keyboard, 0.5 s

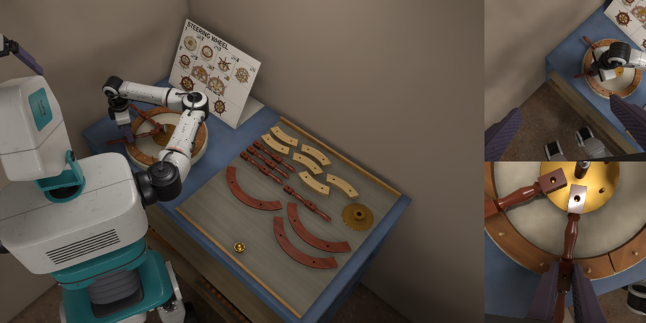R -433 1239 1053, 0 100 0, 30 0 -96, 19. L -627 781 882, 12 93 35, 97 -19 16, 128. Base. Camera 1311, 0 80 60, 100 0 0

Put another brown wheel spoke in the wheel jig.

R> f10 x19
